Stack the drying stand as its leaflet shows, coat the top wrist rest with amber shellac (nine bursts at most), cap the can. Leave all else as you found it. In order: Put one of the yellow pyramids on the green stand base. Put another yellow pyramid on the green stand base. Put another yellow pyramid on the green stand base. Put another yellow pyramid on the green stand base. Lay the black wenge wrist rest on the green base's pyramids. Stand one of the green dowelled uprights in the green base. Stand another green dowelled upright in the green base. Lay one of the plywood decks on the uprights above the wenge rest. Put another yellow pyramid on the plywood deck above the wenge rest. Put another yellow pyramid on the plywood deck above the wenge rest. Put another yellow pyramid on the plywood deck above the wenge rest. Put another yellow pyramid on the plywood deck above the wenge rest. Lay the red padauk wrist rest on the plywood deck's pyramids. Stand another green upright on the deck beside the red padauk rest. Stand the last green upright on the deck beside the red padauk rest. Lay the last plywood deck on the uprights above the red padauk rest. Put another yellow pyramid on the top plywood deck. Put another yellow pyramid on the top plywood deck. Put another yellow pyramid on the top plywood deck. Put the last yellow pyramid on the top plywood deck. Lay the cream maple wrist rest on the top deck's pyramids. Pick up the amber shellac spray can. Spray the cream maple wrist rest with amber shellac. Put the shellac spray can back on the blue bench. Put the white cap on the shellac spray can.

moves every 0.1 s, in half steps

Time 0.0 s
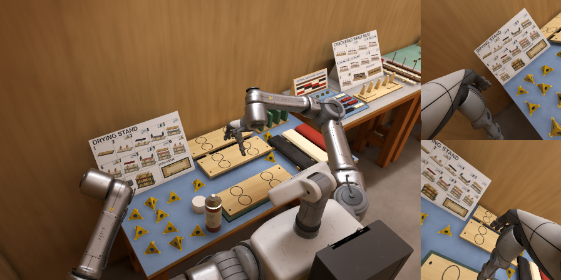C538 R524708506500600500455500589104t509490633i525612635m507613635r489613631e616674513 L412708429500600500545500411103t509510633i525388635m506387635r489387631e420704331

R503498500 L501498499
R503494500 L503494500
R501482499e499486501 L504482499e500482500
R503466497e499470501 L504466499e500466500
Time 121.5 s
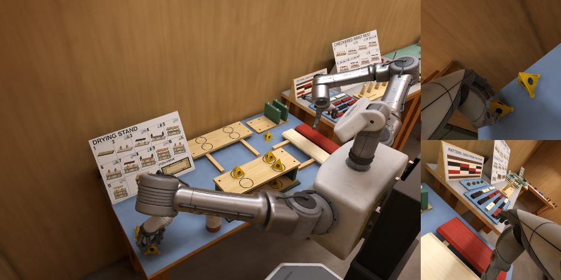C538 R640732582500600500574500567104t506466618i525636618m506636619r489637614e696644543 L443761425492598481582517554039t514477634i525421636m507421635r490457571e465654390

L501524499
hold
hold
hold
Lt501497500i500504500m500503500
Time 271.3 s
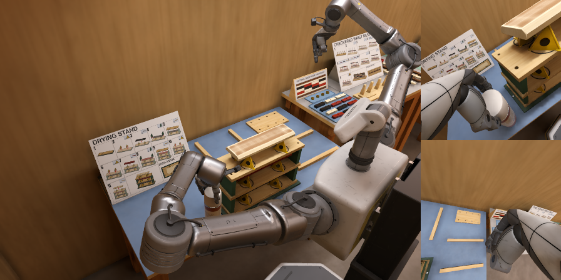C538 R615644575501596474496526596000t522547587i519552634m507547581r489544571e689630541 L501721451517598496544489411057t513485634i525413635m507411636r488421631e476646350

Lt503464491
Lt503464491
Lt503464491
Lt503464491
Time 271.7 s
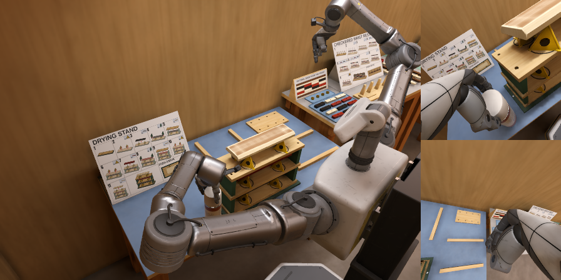C538 R615644575501596474496526596000t522547587i519552634m507547581r489544571e689630541 L501721451517598496544489411057t513485634i526413635m507411636r488420631e476646350

Lt503464491
L501500499t503464491
L501504499t503464491
L501506499t503464491
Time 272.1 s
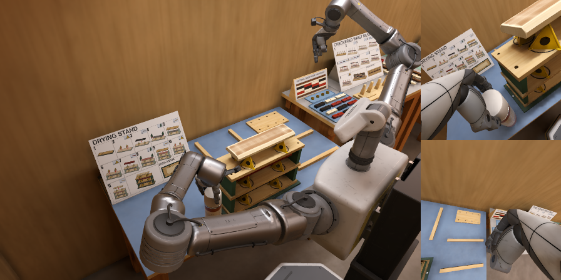C538 R615644575501596474496526596000t522547587i519552634m507547581r489544571e689630541 L501722451517598496544489411057t513485634i526413635m507411636r488420631e475647351

L500504497t503464491
Lt503464491m500515496
Lt503464491
Lt503464491
Lt503464491
Lt502469493i498519497m500513497
Lt501487498i499508499m500505499
Lt500501500i500499500m500499500r500499500
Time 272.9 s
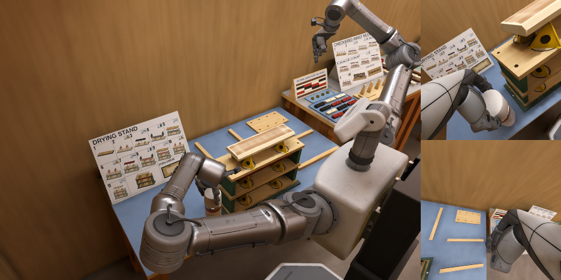C538 R615644575501596474496526596000t522547587i519552634m507547581r489544571e689630541 L501722451517598496544489411058t513486634i526413635m507411636r488420631e475647351

hold
Li500499500m500499500r500498500
Lt500499500i500499500m500499500
Lt500501500i500498500m500498500r500497500
Lt499505500i500494500m500495500r500493500
Lt499509500i499492500m500492500r500487500
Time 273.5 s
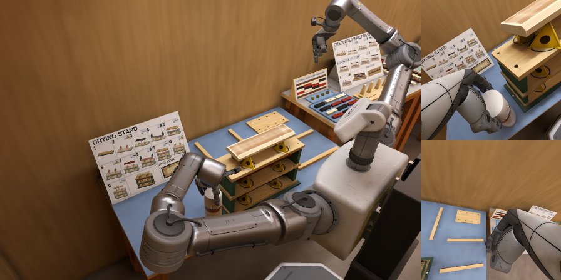C538 R615644575501596474496526596000t522547587i519552634m507547581r489544571e689630541 L501722451517598496544489411066t512490634i526409636m507407636r488416631e475647351

Lt498512499i499490500m500490500r500484500
Lt499508500i499492500m500492500r500487500
Lt500503500i500496500
L501498499m500499500
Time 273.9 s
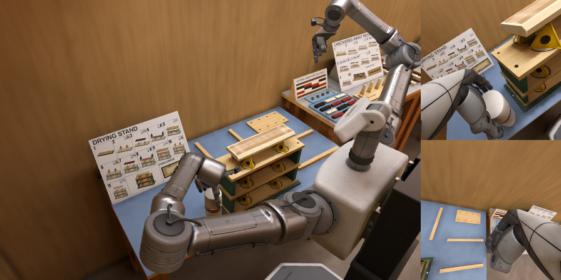C538 R615645575501596474496526596000t522547587i519552634m507547581r489544571e689630541 L501722451517598496544489411087t510501634i525398636m507397636r488399632e475647351

L501482499i500501500m500502500
L501460499t500499500
L504432493
L509412486
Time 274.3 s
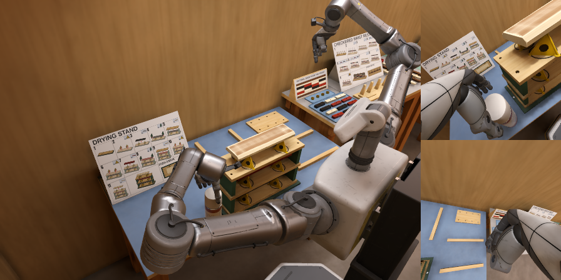C538 R615645575501596474496526596000t522547587i519552634m507547581r489544571e689630541 L501715451517598496544489411084t510500634i525399636m507399636r488398632e477645348

L520408469
L530414454
L531434452
L524454462
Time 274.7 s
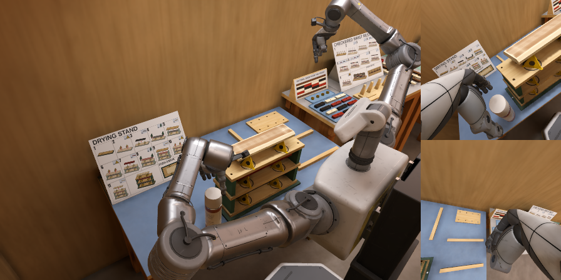C538 R616644575501596474496526596000t522547587i519552634m507547581r489544571e689630541 L506698443517599497544490411084t510500634i525399636m507399636r488398632e484642338

L514476477
hold
hold
L501498499
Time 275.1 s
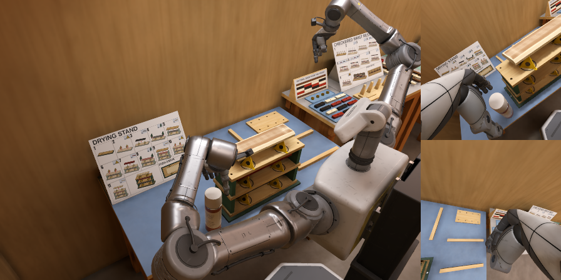C538 R615645575501596474496526596000t522547587i519552634m507547581r489544571e689630541 L508695441517598496544489411084t510500634i525399636m507399636r488398632e486642336

hold
Rt500501505i499507502m500500502
Rt497497524i499525505m499501517r500498510
Rt492475544i502542504m498521542r499507537
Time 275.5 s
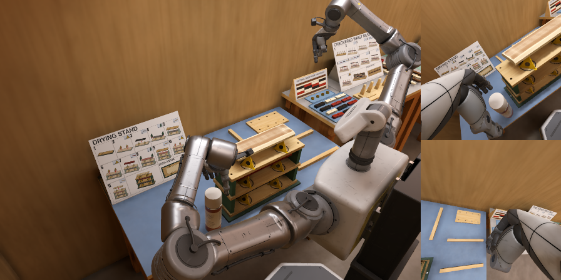C538 R615644575501596474496526596000t522548595i518561637m507546586r489543574e689630541 L508694441517598496544489411084t510500634i525399636m507399636r488398632e486642336

Rt488451540i505543500m499546548r498536556
Rt490448520i506534496m501561533r499565546
Rt494468503i505521496r501560521
Rt498487498m501522501
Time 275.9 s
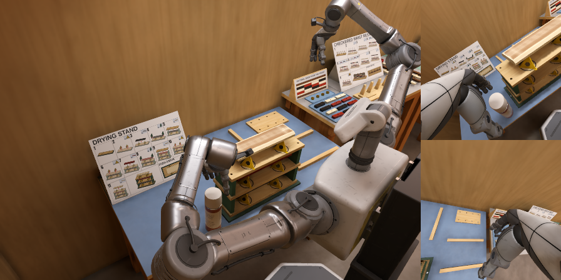C538 R615645575501596474496526596095t509495634i523606637m506605636r488600633e689630541 L508694441517598496544489411084t510500634i525399636m507399636r488398632e486642336

Rt499495499m500507500r501513498
Rm500503500
hold
hold
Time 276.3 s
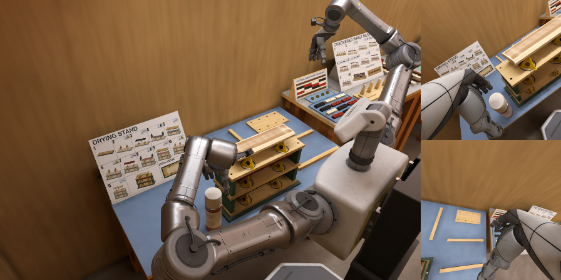C538 R615644575501596474496526596104t509490633i525612635m506612635r489613631e689630541 L508694441517598496544489411084t510500634i525399636m507399636r488398632e486642336

hold
hold
hold
hold
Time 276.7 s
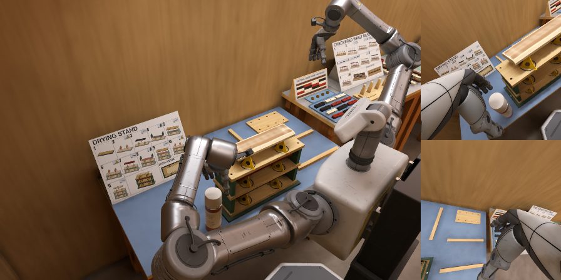C538 R615644575501596474496526596104t509490633i525612635m506613635r489613631e689630541 L508694441517598496544489411084t510500634i525399636m507399636r488398632e486642336

hold
hold
hold
hold
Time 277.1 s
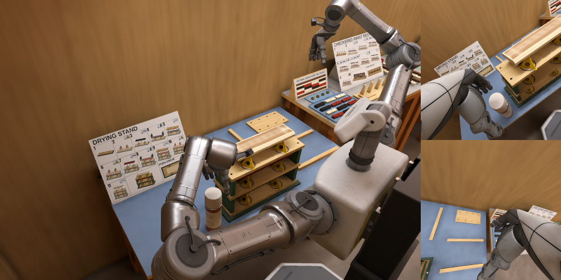C538 R615644575501596474496526596104t509490633i525612635m506613635r489613631e689630541 L508694441517598496544489411084t510500634i525399636m507399636r488398632e486642336

done
